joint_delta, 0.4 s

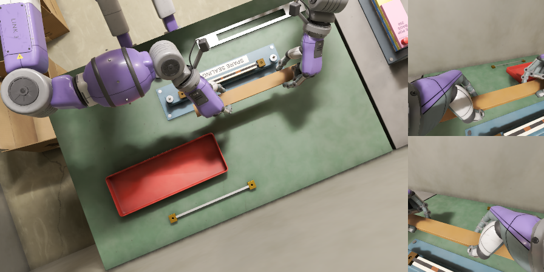R joints 116 20 -94 110 43 -64 112, 509 124 86, -1 50 -87, 100 0 -1, 19, tips 15 23 124, 15 69 125, 6 45 63, -10 44 55. L joints 125 84 -104 109 99 -36 29, 510 295 86, -1 -50 -86, -100 0 1, 18, tips 15 -24 124, 15 -70 125, 7 -45 63, -10 -42 56. Torso joints 383. Base. Camera 649 -2 933, -8 4 -100, 38 92 1

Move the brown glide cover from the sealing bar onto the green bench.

R469384480285502588446485t501514497i502487497m500499500r500500500 L469410467284711522253485t501486497i501512497m500500500r500500500 T501 B500500500
